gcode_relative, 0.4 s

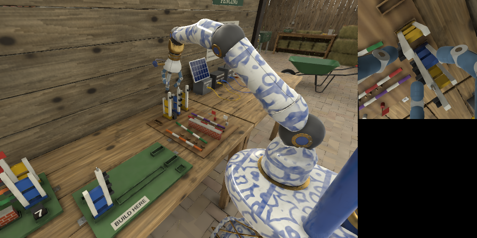R 683 -59 1080, 26 0 -96, 48 -86 13, 51, tips 0 -34 147, 29 17 146, -29 16 146. Base. Camera 37 543 1407, 59 -61 -53, -72 -69 0

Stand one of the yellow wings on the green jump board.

G91 G1 X-0.6 Y2.1 Z-9.5 A0.0 B0.0 C0.0 S43.1
M100 (thumb) 0.0 4.5 -0.3
M100 (index) -3.2 -2.3 0.9
M100 (middle) 3.4 -2.1 0.9
